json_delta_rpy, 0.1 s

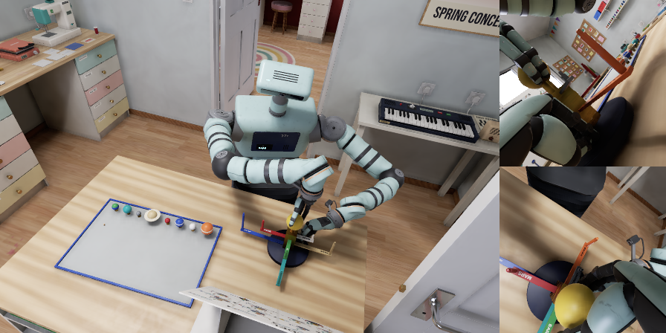R 557 12 154, 45 -37 -82, -62 53 -58, 58, tips 12 4 104, 20 74 106, 5 74 105. L 536 59 28, 22 -51 -83, -32 77 -55, 0, tips 13 -40 99, 21 -41 105, 4 -40 103. Base. Camera 1120 -212 888, -74 9 -67, 6 100 7

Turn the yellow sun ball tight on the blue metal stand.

{"right": {"position": {"x": 0.0, "y": -0.5, "z": -0.7}, "rotation": {"roll": 0.1, "pitch": -0.2, "yaw": 11.4}, "grip": 0.72}}
